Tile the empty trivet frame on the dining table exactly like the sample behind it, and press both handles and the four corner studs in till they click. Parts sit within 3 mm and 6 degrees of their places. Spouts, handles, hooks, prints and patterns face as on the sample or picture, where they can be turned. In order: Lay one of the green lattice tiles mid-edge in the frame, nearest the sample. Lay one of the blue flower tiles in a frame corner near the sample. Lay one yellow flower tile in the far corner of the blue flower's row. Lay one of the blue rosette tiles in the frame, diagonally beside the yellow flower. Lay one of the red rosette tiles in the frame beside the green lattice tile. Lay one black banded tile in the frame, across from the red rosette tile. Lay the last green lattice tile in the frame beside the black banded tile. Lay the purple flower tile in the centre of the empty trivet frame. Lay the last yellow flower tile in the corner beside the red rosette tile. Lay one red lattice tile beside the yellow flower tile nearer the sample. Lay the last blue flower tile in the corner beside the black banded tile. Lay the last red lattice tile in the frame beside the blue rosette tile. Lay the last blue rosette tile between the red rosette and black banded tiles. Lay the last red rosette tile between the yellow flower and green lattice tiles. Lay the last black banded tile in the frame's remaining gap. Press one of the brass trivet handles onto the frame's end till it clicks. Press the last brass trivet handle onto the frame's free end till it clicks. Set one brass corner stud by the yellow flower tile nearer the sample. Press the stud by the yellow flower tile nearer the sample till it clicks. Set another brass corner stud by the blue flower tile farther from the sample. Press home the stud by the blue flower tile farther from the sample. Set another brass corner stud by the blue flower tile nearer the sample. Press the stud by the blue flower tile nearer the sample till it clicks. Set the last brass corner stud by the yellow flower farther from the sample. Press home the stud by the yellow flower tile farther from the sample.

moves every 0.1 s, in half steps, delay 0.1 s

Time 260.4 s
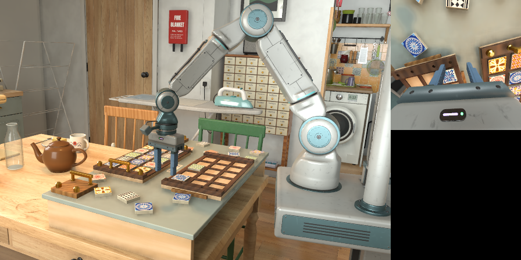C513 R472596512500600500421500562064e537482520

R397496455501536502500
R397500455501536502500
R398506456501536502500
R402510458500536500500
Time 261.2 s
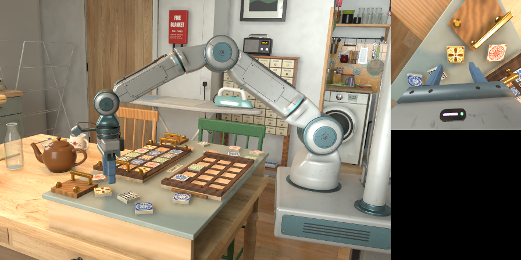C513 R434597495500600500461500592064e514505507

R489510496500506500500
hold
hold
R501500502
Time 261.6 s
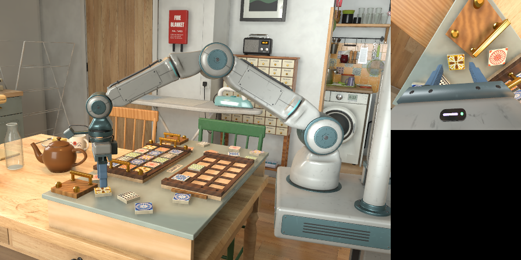C513 R432599494500600500465500594064e513507506

hold
hold
hold
R501516502
R500532503
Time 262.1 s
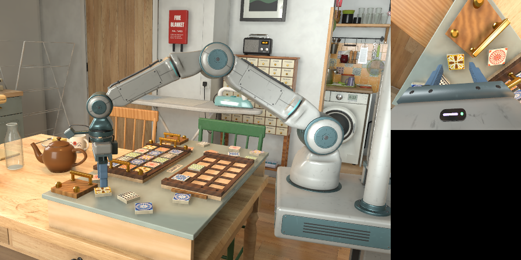C513 R432599494500600500465500594064e513508507

R500534503
R500524500
R502518499
R500516500
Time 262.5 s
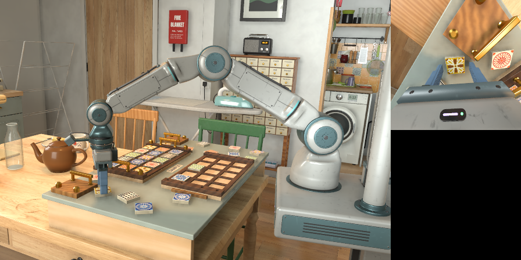C513 R432605494500600500465500594064e511510507

hold
R500502500
R500498500500500500474
hold
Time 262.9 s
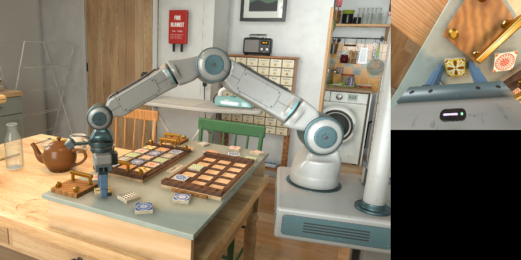C513 R432607494500600500465500594064e511511506

R500500500
hold
hold
hold
R501468502
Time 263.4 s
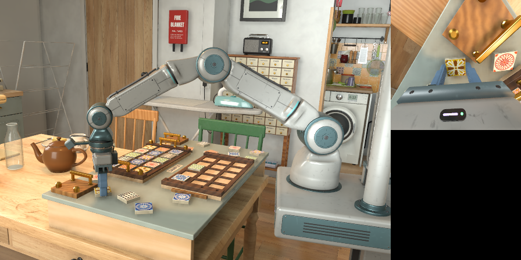C513 R432607494500600500465500594047e511511506

R506438501500498500500
R530440503500490503500
R559466509500482500500
R585482514500476500500
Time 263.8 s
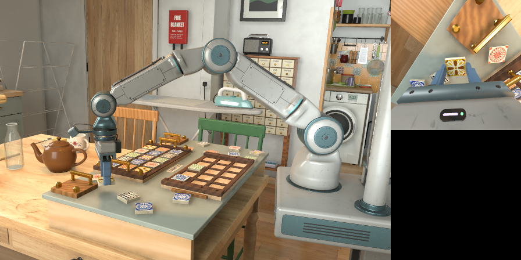C513 R438597495499600500458499591047e517501508

R601486515499474498500e563426528
R611488515499474498500e568428527
R612490516502474499500e570434520
R612494516502472499500
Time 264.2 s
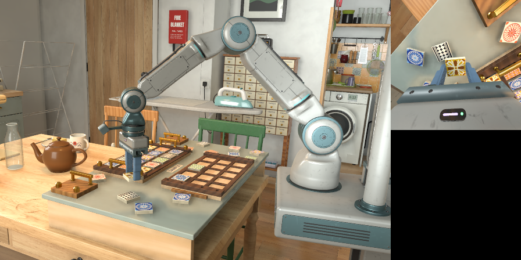C513 R460595498499600500442499581047e531485513

R612498516499472498500
R612500516499472498500
R612502516499474498500
R611504515502474499500
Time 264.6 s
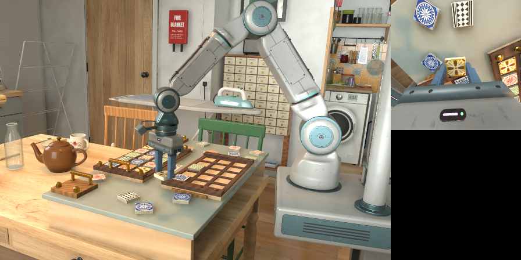C513 R484595502499600500427499568047e546475515

R611508515502472499500
R611510515499472498500
R606512516499474498500
R591512515500476500500
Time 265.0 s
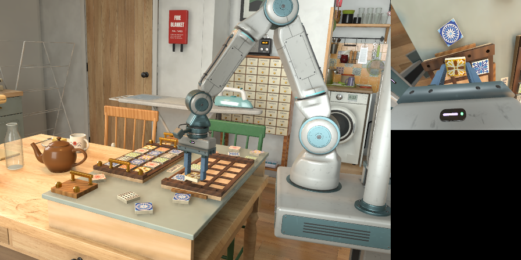C513 R507597505499600500415499552047e560468515

R570510510500478500500
R545510507500484497500
R524510502500490497500
hold
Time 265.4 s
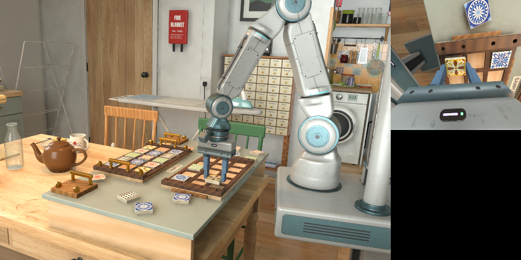C513 R517599507500600500409500541047e565467515

R503502500500498500500
hold
hold
hold
R500510500
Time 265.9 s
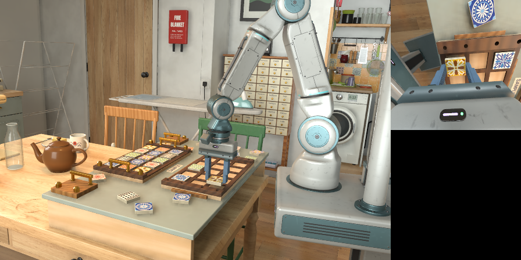C513 R518600507500600500408500540047e565467515

R500520500501500502507
R500522500
R500518500
R500510500
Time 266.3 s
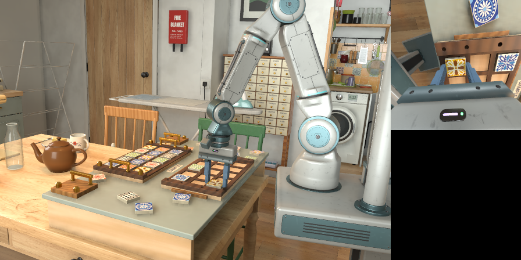C513 R518604506499600501408499540047e561468515

R500504500500500500510
R500500500500500500504
hold
hold
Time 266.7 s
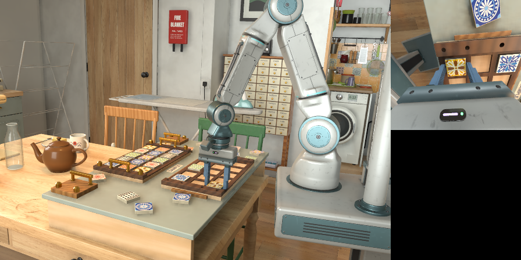C513 R518604507499600501408499540051e560468516

hold
hold
R500486500
R497474500
R483474488500492500500
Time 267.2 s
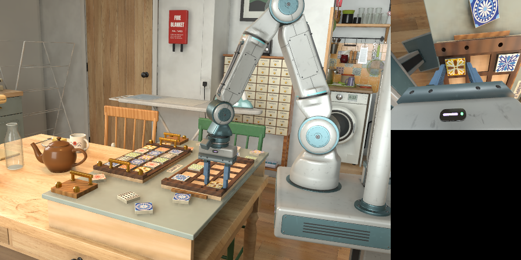C513 R517601506499600501408499540051e563467515

R462484473500486500500
R442492459500482500500
R433496450500480500513
R428500447500480500500
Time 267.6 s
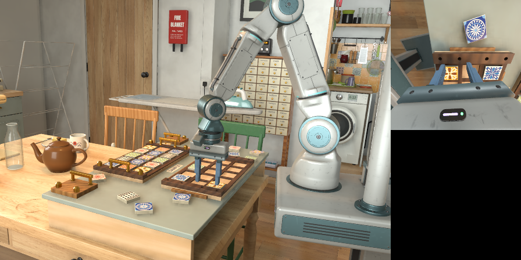C513 R507599499499600501404499529053e557469514

R427504449500480500500
R439510455500482500500
R454512465498484501500
R470510477498488501500
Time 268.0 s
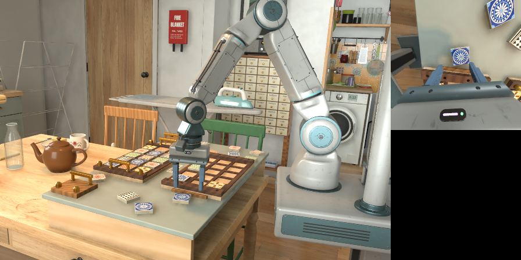C513 R494601489499600500401499516064e546475513

R483506490500492500500
R492502496
hold
hold
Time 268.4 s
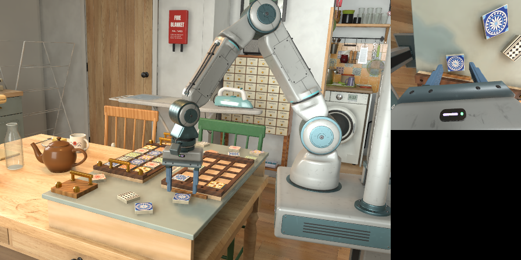C513 R492602488500600500401499512064e544476513

R503500500
hold
hold
hold
R500514500
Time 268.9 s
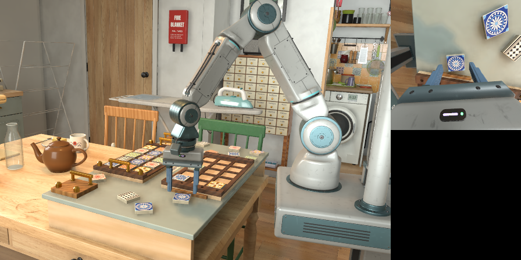C513 R492602488499600500401499512064e544476513

R500528500
R500530500
R500520500
R500508500498500501500
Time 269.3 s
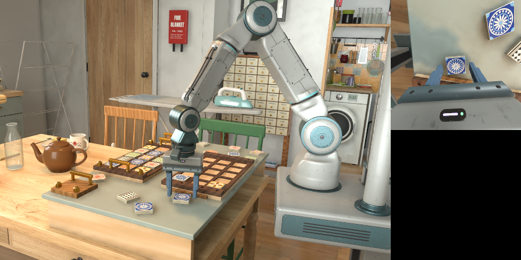C513 R492606487499600500401499512064e540478513

hold
hold
R500500500500500500474
hold
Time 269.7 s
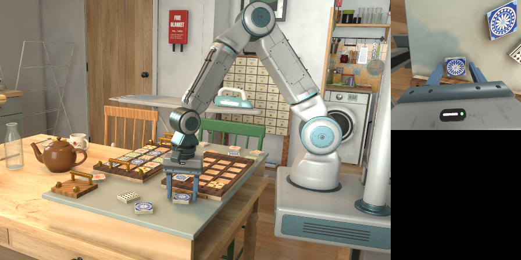C513 R492607487499600500401499512064e540479513

hold
hold
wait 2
R500486500
R501472502
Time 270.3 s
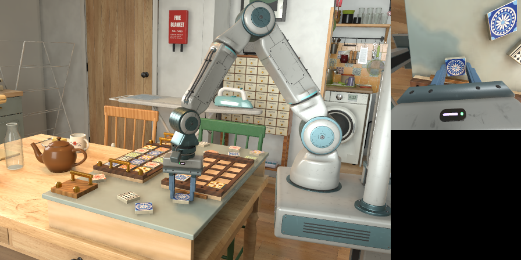C513 R492607487499600500401499512047e541478513

R508458514500506500500
R515456534500512500500
R527470560500514500500
R536488578500514500500
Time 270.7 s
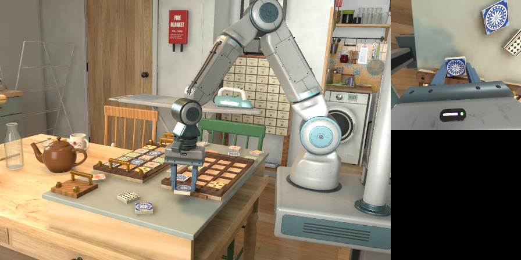C513 R494599492499600500402499518047e550473515

R541498589500516500500
R542498591499516498500
R542498591500516500500
R540500587502516499500
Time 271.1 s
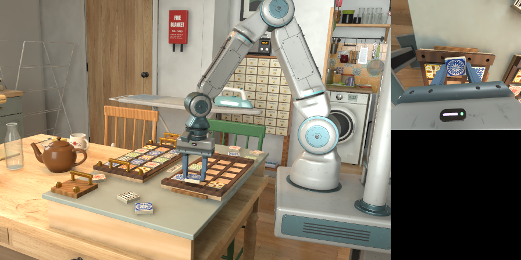C513 R503598511499600499404499529047e558470521

R535504574502516499500
R526506558502514499500
R517506537500510500500
R508504521
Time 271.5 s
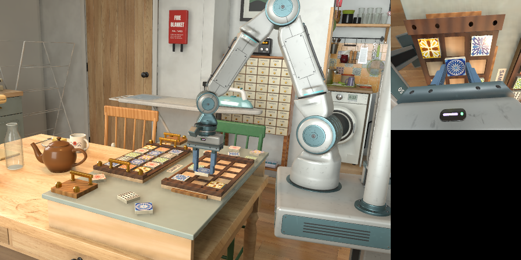C513 R509599525499600500408499539047e562469524

R504502509500502500500
hold
hold
hold
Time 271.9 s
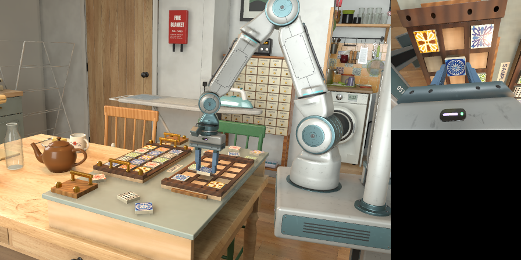C513 R510599527499600500408499540047e562469525

hold
R500510500
R500522500501500502507
R500524500
R500518500
